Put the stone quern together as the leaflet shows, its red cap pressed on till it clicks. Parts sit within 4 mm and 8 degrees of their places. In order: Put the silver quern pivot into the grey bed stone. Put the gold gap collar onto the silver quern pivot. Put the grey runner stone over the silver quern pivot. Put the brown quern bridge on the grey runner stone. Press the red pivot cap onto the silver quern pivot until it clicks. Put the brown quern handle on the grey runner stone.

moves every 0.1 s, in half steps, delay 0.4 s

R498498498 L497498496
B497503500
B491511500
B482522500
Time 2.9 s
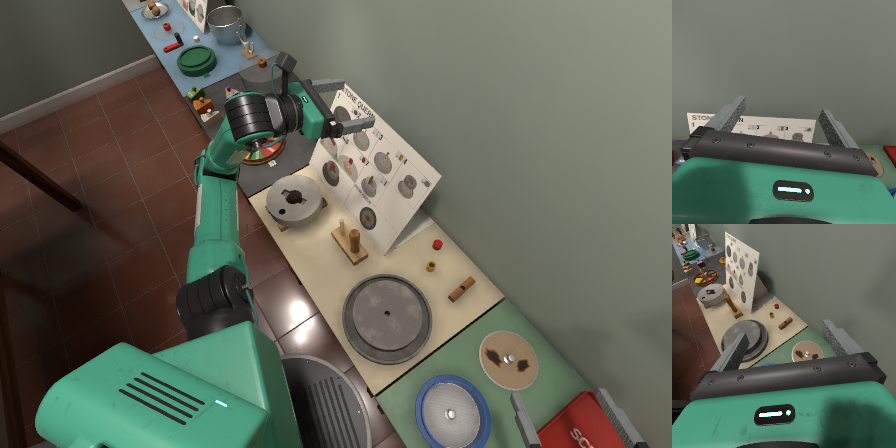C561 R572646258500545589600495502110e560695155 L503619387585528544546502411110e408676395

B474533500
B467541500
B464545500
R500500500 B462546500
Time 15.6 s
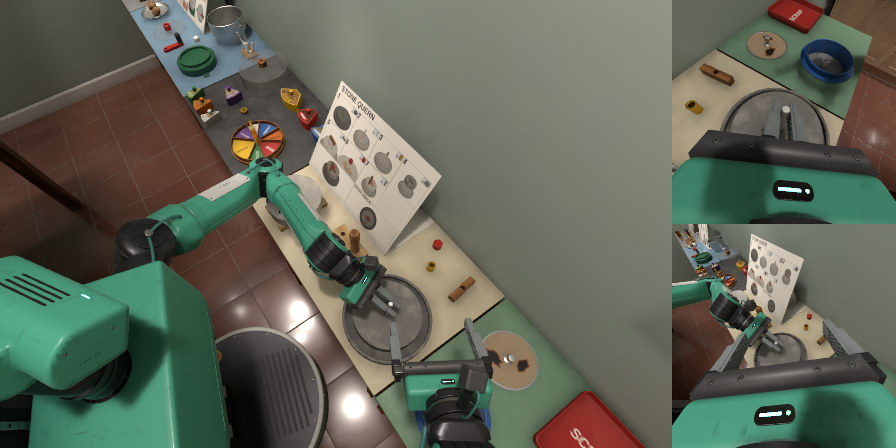C561 R529646284501545589600495502110e517695182 L521702305569557455445501417011e434699404

Le503490504
Le503480508
Le504476510
L498498500502500500500
L498498500
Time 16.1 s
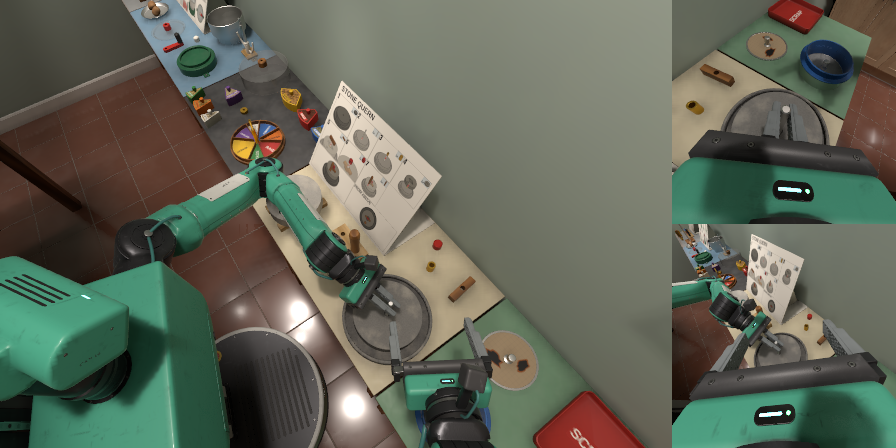C561 R529646284500545589600495502110e517695182 L520702305569557455445501417011e434699404

hold
hold
hold
Le503486506
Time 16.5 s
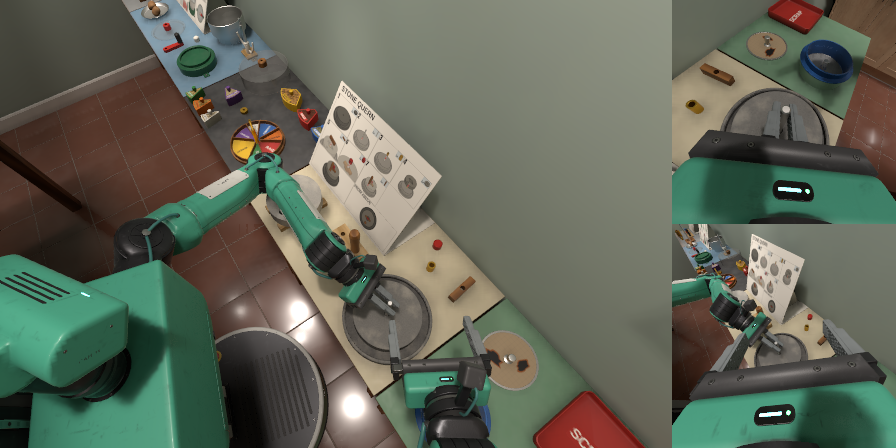C561 R529646285500545589600495502110e517695182 L520702305569557455445501417011e435695406

L498498498e507462515
Le509446519
Le509440519
Le509444515
Le508444513
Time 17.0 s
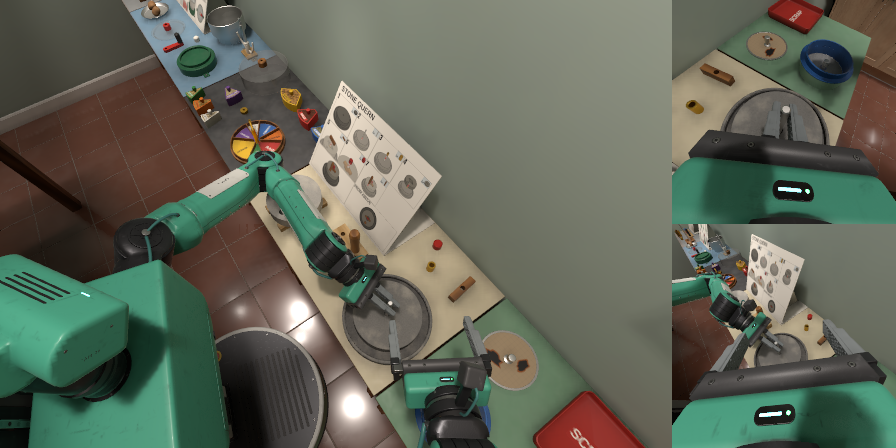C561 R529646285501545589600495502110e517695182 L520702305569557455445501417011e435691407

hold
Le503482504
hold
L498498500
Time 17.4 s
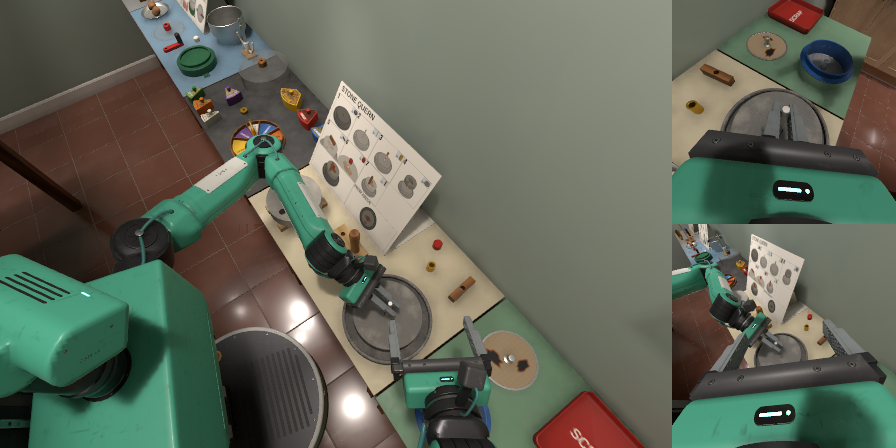C561 R529646285501545589600495502110e517695182 L520702305569557455445501416011e437682410

hold
hold
L498502500
L496510501498500498500
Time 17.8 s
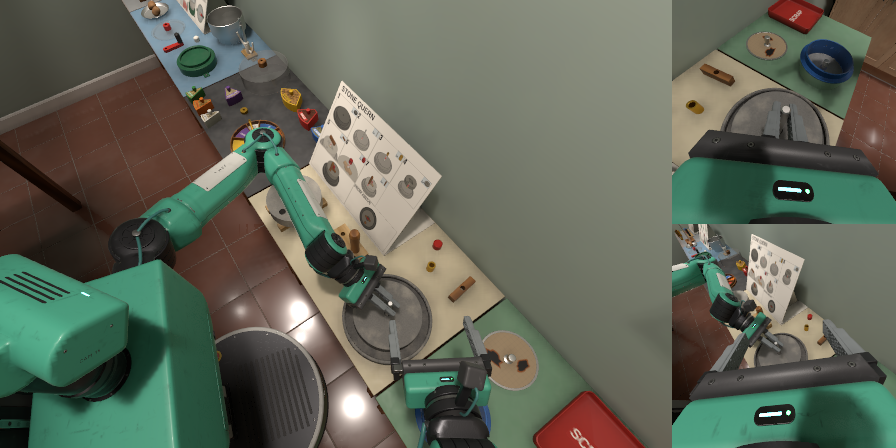C561 R529646285500545589600495502110e517695182 L520702305569557455445501417011e438677411

L496516501
L498516500
L498514500
L498512500
L498508500
hold
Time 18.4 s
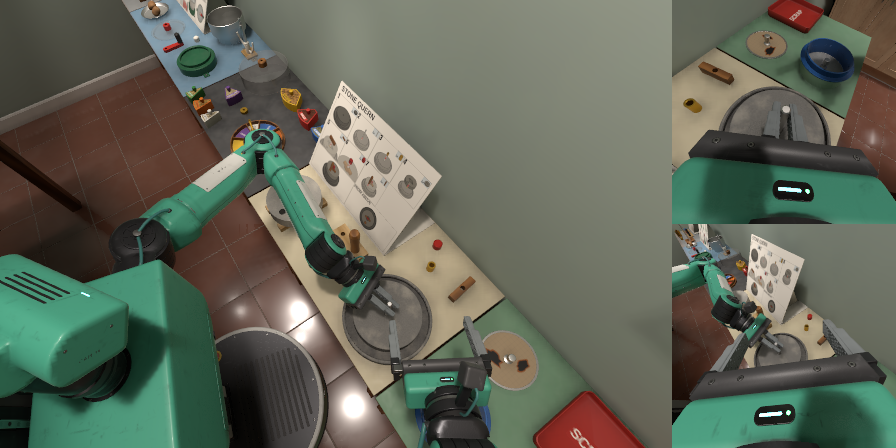C561 R529646285501545589600495502110e517695182 L520704305569556455445500417011e436679411

hold
L498498500500500500500
hold
hold
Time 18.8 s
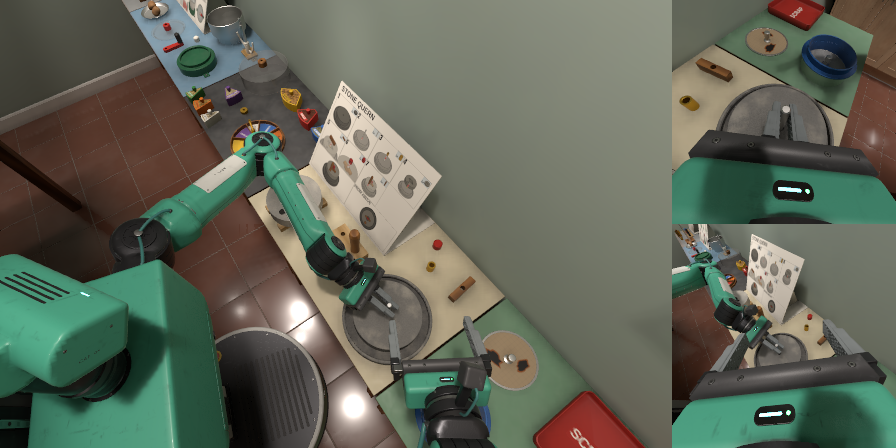C561 R529646285501545589600495502110e517695182 L520707305569556454445500417011e436681411

hold
hold
L498498500500500500510
L498498500500500500509
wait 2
L494496501502500500515
L485490507
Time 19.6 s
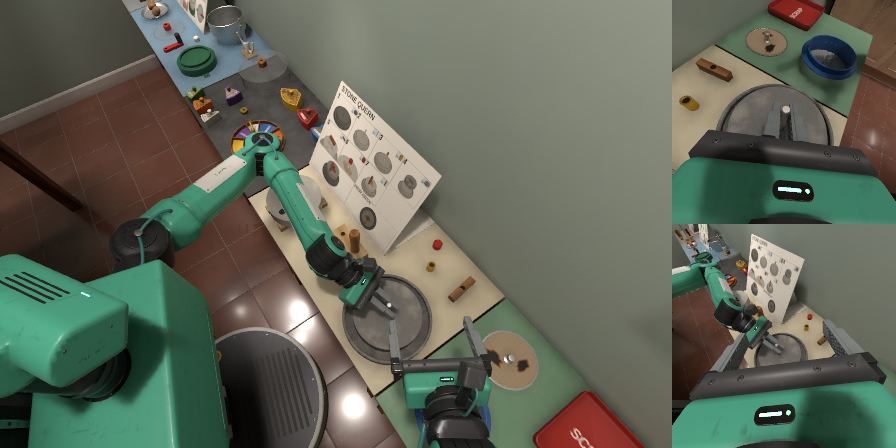C561 R529646285500545589600495502110e517695182 L520707305569556454445500417011e436681411

L472482517
L460476529500500502500
L448476543503500508500
L436480557508500511500e435452539
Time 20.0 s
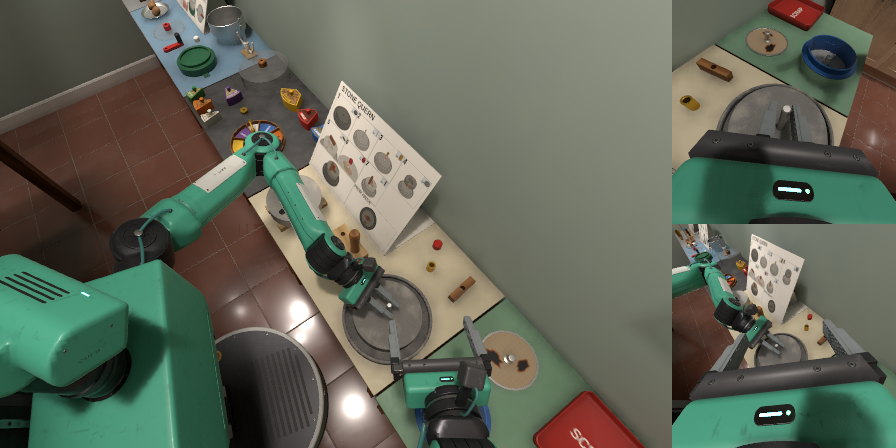C561 R529646285500545589600495502110e517695182 L520706306569556454445501417021e435680411

L428486569510500514500e420446542
L425494575511500516500e409450537
L426502579513498520481e408456531
L424506581516498526500e411458525
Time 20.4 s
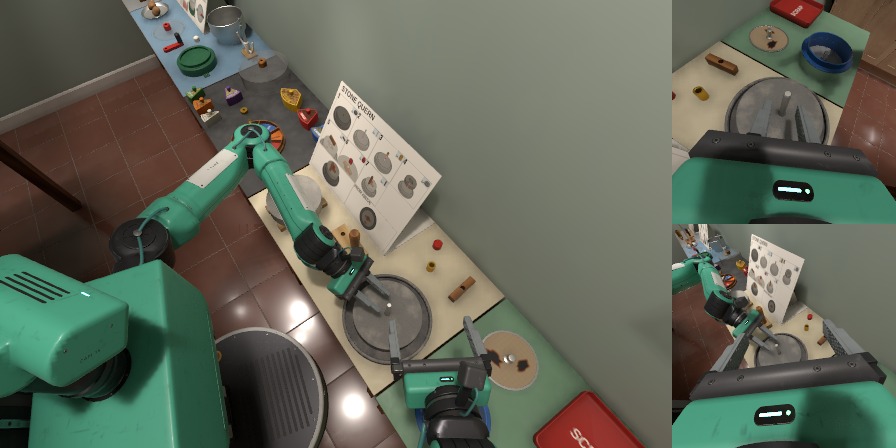C561 R529646285500545589600495502110e517695182 L512702312568558455445500417035e428676416

L428506583517500530500e419464515
L432508582519500531500e429470512
L434510582519498531500e438474506
L436510579522498533500
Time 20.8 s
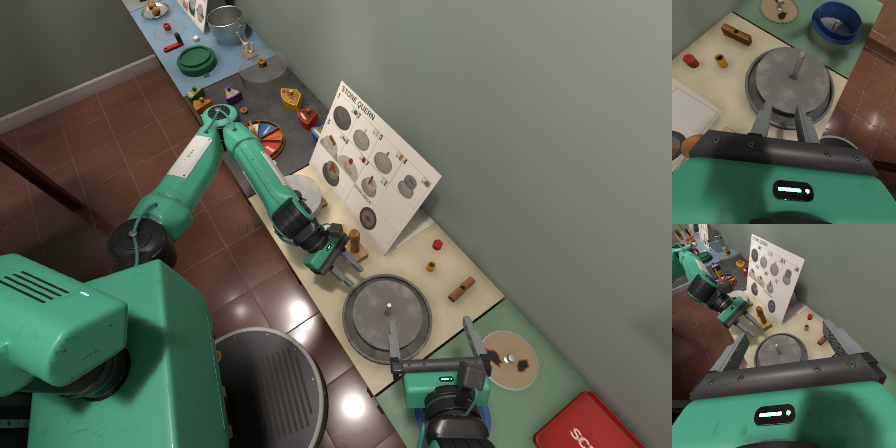C561 R529646285500545589600495502110e516695182 L496701327561569461446500416023e408665424

L438510581522498533500
L441510585520498533500
L440510589519498531500
L440512593519498529500
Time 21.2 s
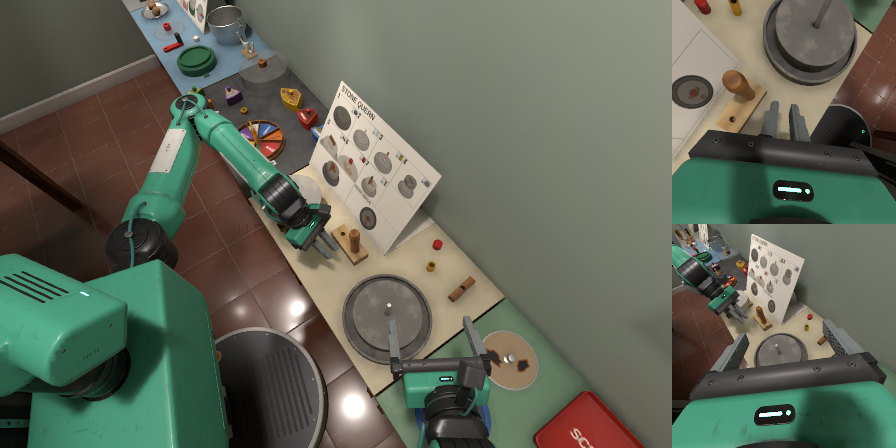C561 R529646285501545589600495502110e517695182 L481703345544585471446500416016e391659427

L441512597519500527500
L445512598516500524500
L453512597513498520500
L464512591511498516500
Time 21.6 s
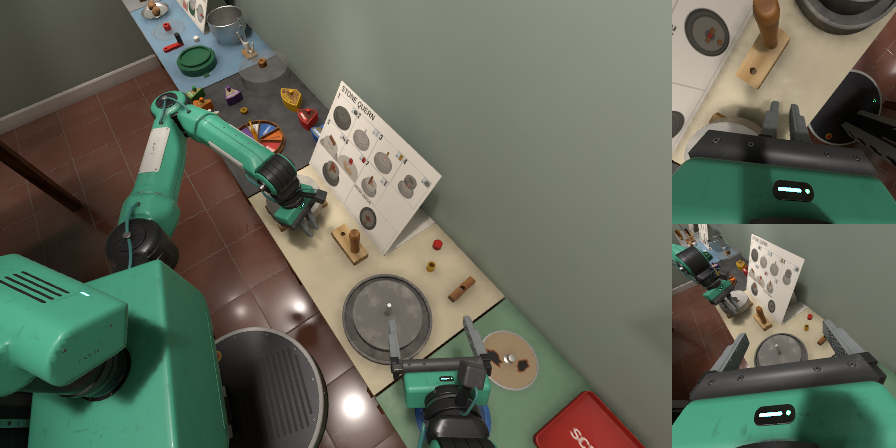C561 R529646285500545589600495502110e517695182 L468705363524596485448499415016e380656426

L474510577508500513500
L484508553508500509500
L493504532
L496502515
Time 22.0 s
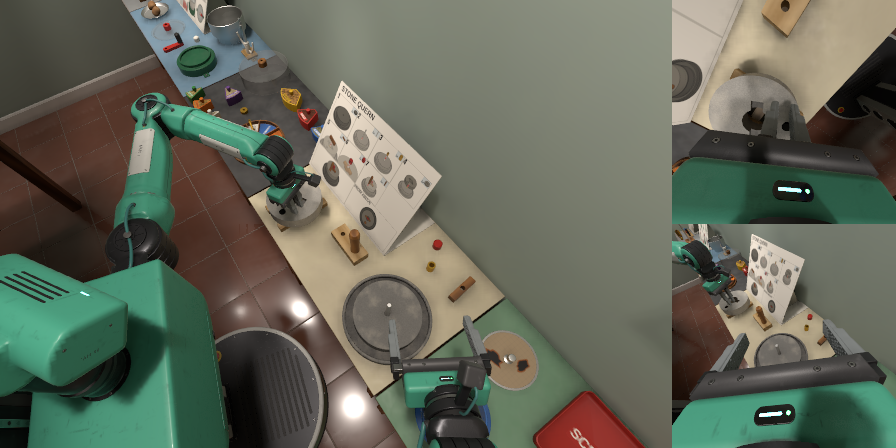C561 R529646285500545589600495502110e517695182 L456708386506600496449499414016e366656424

L497500507
hold
hold
L500498498500500502500
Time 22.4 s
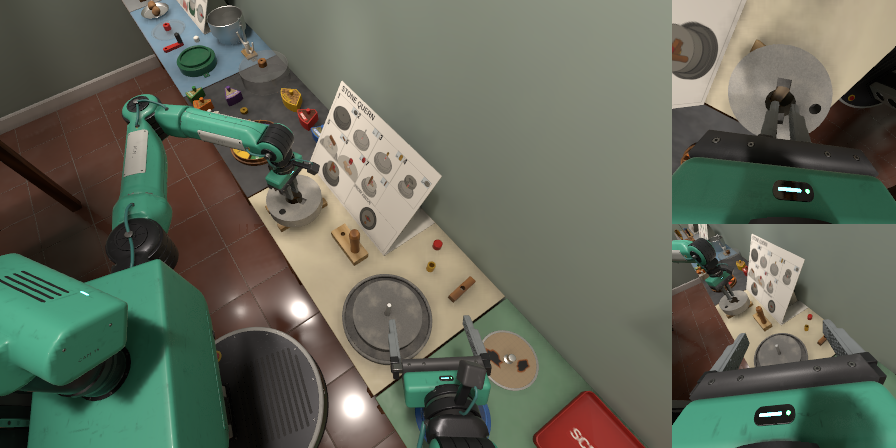C561 R529646285501545589600495502110e517695182 L453710396500600499449500414016e364656424

hold
hold
hold
hold
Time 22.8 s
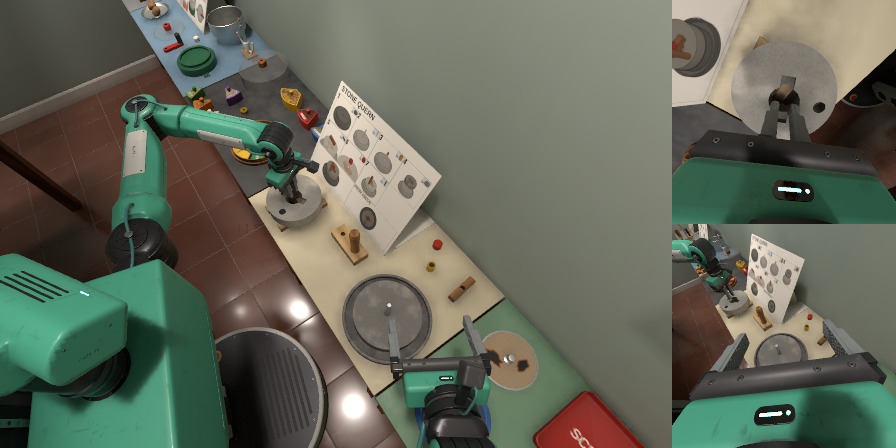C561 R529646285501545589600495502110e517695182 L453710397500600500449500414016e363656423

R498500502500498500500
R503508516500494502500e503496508
R505518534499490504500e507494515
R507530554497484505500e510492525
R508544572497480507500e514488534
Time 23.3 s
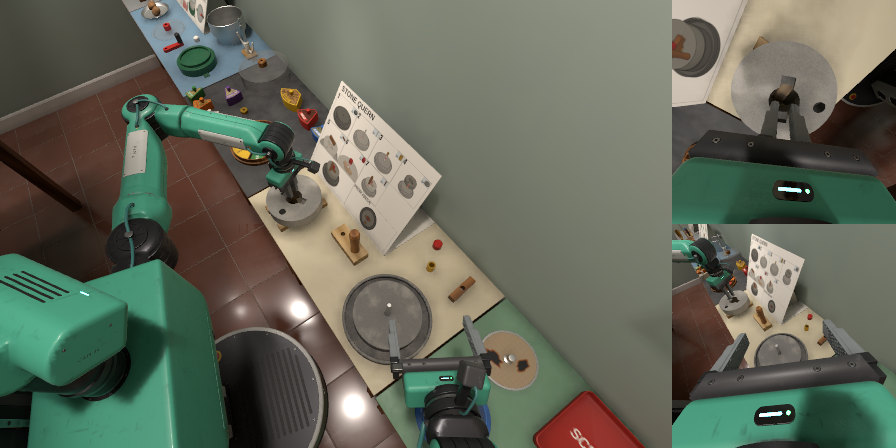C561 R529646285500545589600495502110e517695182 L453710397499600500449499414016e364656424

R512558585497478509500e515488540
R516574595495478509500e516484546
R516588601495478507500e516480550
R519602602495482505500e517478552
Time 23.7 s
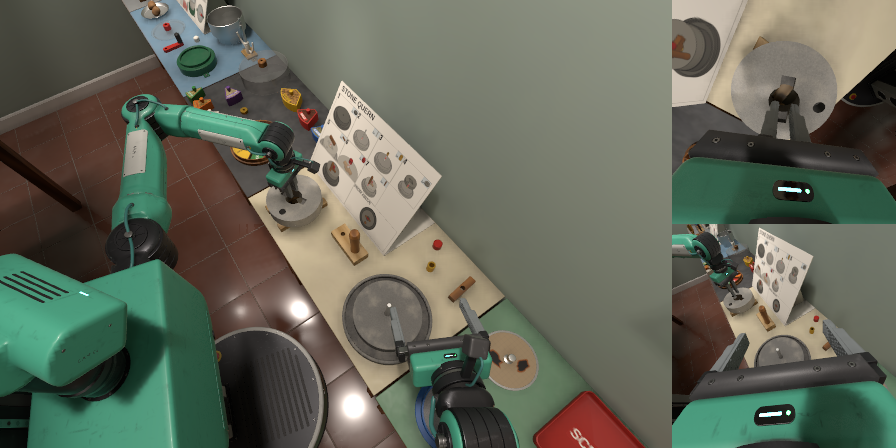C561 R530651294491546588599498512110e518694185 L453710397499600500449500414016e364656424

R524612595494486503500e517474552
R530620584492490501500e515472552
R536622569491494497500e513472553
R541620554491498493500e510474547
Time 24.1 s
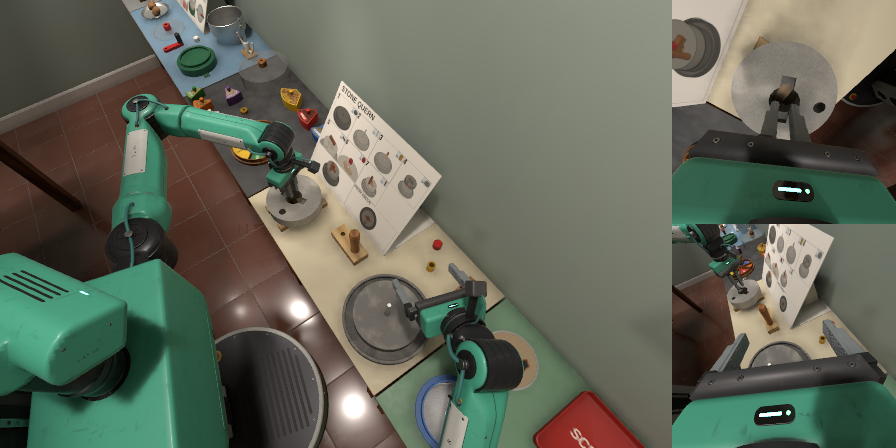C561 R534668316473548583596505528110e521690194 L453710397499600500449500414016e364656424

R545610539490502489500e507476543
R545594525492504487500e506478538
R541576514492504489500e505478532
R535558504494502491500e502486524
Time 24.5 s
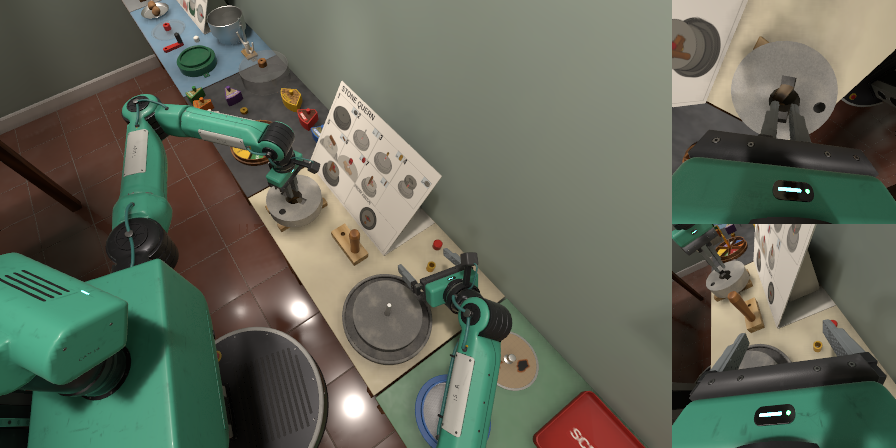C561 R541694334467553578594507535110e524685205 L453710397499600500449499414016e364656424

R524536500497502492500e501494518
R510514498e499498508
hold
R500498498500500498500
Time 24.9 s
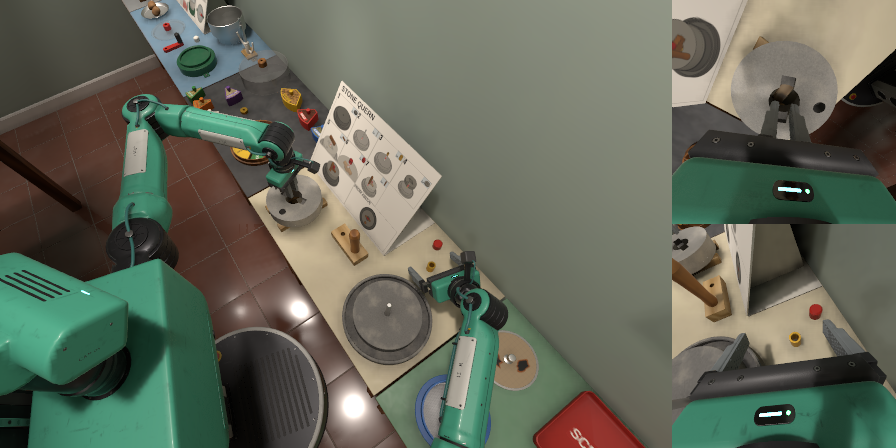C561 R550714339473560575594502533110e525680213 L453710397499600500449499414016e364656424

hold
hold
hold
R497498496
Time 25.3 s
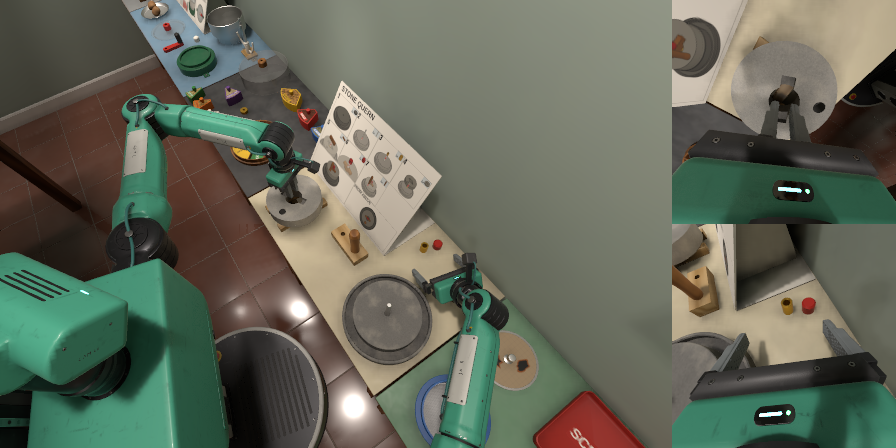C561 R552717340475562575595500532110e526679215 L453710397499600500449499414016e364656424

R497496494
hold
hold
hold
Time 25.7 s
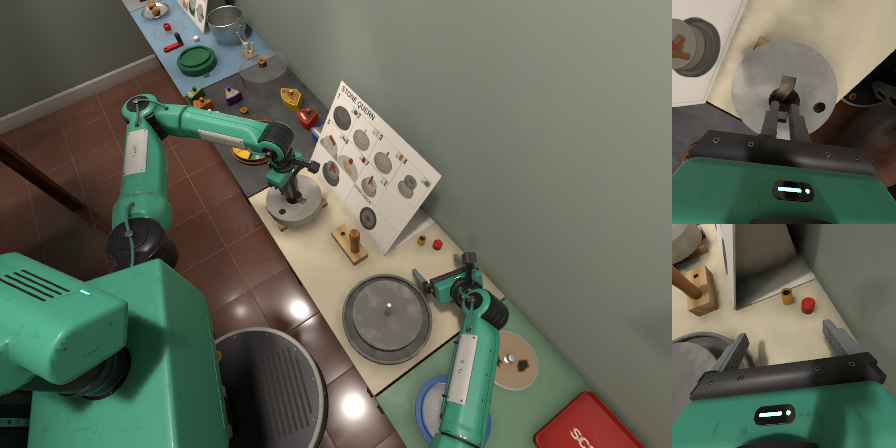C561 R552717340475562574595499532110e526679215 L453710397499600500449499414016e364656424

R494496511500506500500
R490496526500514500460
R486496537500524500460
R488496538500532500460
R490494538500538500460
